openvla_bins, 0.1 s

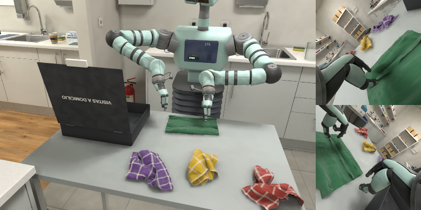R 29 9 1158, 1 93 36, 23 34 -91, 14, tips 13 20 105, 13 58 105, 5 36 62. L 226 63 1144, -2 95 30, 6 -30 95, 14, tips 13 -20 104, 13 -58 106, 5 -37 62. Base. Camera 598, 1 -90 -43

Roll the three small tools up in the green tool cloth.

128 128 128 128 128 128 45 128 128 128 128 128 128 128 128 128 127 129 127 125 127 129 46 128 128 128 128 128 128 128 128 128 128 128 128
